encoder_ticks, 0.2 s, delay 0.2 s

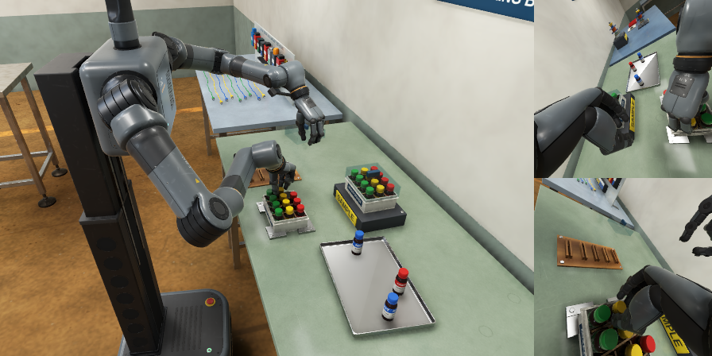R joints 31 45 -68 118 27 -51 29, 448 11 88, 2 2 -100, 60 80 2, 27, tips 17 23 124, 25 67 125, 6 66 125, -14 43 57. L joints 45 59 -49 118 68 -57 7, 550 81 232, 0 -1 -100, -57 82 -1, 21, tips 17 -29 123, 25 -66 124, 6 -65 125, -13 -40 66. Torso joints 805. Base. Camera 298 -980 797, 9 83 -56, 99 -11 -1
2403,2556,1275,3394,2354,1472,2378,27,17,23,124,25,67,125,6,66,125,-14,43,57,2557,2716,1488,3386,2821,1395,2127,21,17,-29,123,25,-66,124,6,-65,125,-13,-40,66,805,0,0,2048

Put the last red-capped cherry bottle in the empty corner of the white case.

2419,2630,1340,3447,2427,1441,2391,37,17,20,124,26,73,124,6,73,125,-13,40,66,2558,2715,1487,3386,2820,1394,2128,21,17,-29,123,25,-66,124,6,-65,125,-13,-40,66,805,0,0,2048
